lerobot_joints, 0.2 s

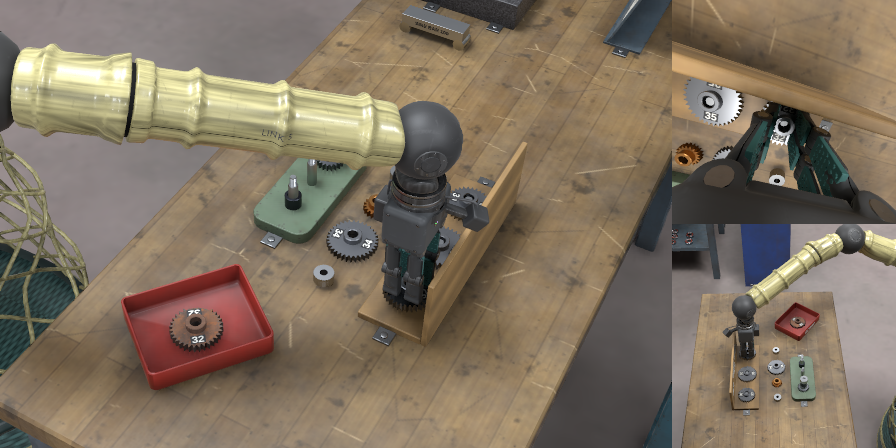R joints 115 5 48 57 -47 -75 36, 948 17 50, 1 0 -100, 2 -100 0, 23. Torso joints 516. Base. Camera 1270 -795 1042, -33 61 -72, 87 49 2
{"j1.pos": 114.9, "j2.pos": 5.1, "j3.pos": 48.3, "j4.pos": 57.2, "j5.pos": -47.1, "j6.pos": -74.9, "j7.pos": 35.7, "grip.pos": 21, "t1.pos": 516.4, "forward.pos": 0.0, "left.pos": 0.0, "turn_left.pos": 0.0}

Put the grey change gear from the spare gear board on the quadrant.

{"j1.pos": 116.2, "j2.pos": 5.5, "j3.pos": 51.1, "j4.pos": 56.4, "j5.pos": -48.4, "j6.pos": -78.5, "j7.pos": 29.2, "grip.pos": 0, "t1.pos": 516.9, "forward.pos": 0.0, "left.pos": 0.0, "turn_left.pos": 0.0}
